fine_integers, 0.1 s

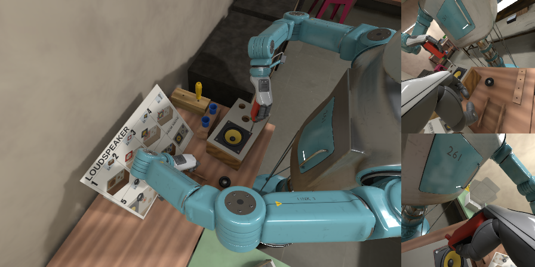R 313 -74 1089, -2 3 -100, -37 93 3, 36, tips 14 19 124, 20 69 125, 3 70 125. L 501 201 1003, 0 0 -100, 63 78 0, 5, tips 17 -33 107, 18 -61 108, 6 -44 74. Base. Camera 378 436 1734, 15 -48 -87, -95 -30 0
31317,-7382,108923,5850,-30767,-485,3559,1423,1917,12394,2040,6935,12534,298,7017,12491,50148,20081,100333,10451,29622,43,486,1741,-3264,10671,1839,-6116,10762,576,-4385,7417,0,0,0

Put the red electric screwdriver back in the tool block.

32472,-7906,109968,4867,-30954,-500,2043,1875,5599,11138,2057,4362,11560,405,5529,11922,50125,20076,100345,10449,29621,42,438,1816,-3298,10664,1834,-6112,10754,567,-4391,7435,-2,-1,0
